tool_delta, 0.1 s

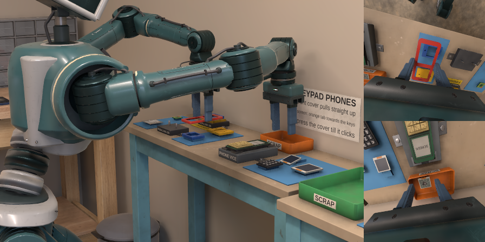R 262 378 1560, 4 100 2, -53 0 85, 51. L 51 366 1680, 0 100 0, -52 0 85, 49. Base. Camera 440, 0 22 98, 100 2 0

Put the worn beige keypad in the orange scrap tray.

R546505494500502500500 L500500500500500500493
